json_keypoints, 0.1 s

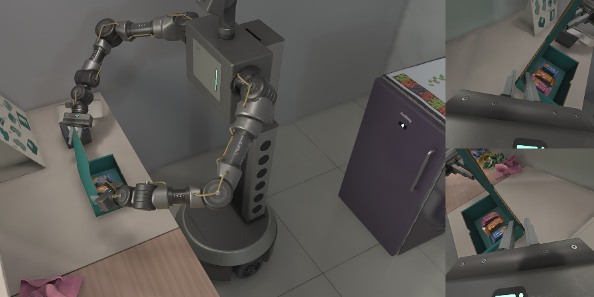R 644 -202 166, 48 71 -51, 83 -55 2, 19. L 661 119 164, 40 -75 -52, -89 -45 -3, 17. Base. Camera 854 1274 1457, -39 -61 -69, -86 51 3
{"right": {"points": [585.7, -287.4, 227.5, 627.5, -191.5, 165.6, 660.1, -213.1, 166.4]}, "left": {"points": [613.1, 209.3, 226.3, 644.7, 110.5, 163.4, 677.6, 127.3, 164.4]}, "base": [0.0, 0.0, 0.000]}

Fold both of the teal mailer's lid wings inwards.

{"right": {"points": [552.6, -268.1, 221.1, 615.2, -181.8, 163.2, 641.3, -206.7, 165.5]}, "left": {"points": [577.6, 194.4, 219.6, 630.9, 102.7, 161.0, 657.9, 123.2, 163.4]}}
